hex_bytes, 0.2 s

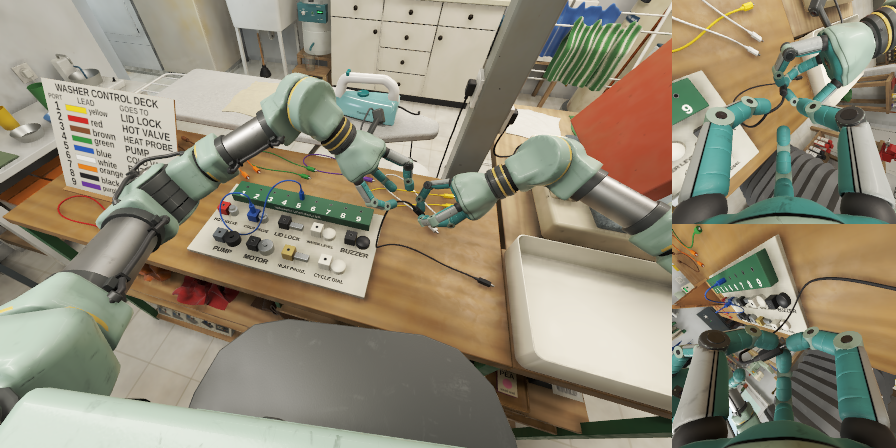R 182 453 382, -70 71 8, 25 36 -90, 11, tips 0 -15 132, 10 6 132, -12 6 132. L 119 379 388, 70 71 -8, 70 -71 -8, 34, tips 0 25 146, 22 -13 146, -21 -13 146. Base. Camera 1408, 0 78 63, 100 0 0

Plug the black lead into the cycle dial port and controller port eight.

7FB800802800800800FFF80080080080080080080080080080B89888181E7FB7FBC25800800800800800800800800800800800800
